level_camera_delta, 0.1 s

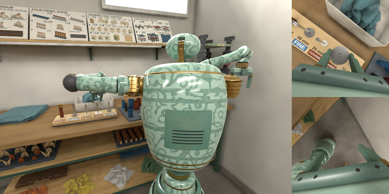R 610 178 915, 0 100 0, 100 0 -7, 110. L -391 309 1067, -30 90 30, 71 0 70, 54. Base. Camera 445, 0 26 97, 100 1 0

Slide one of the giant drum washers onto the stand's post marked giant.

R500500500 L500511500500500500488 B500500500
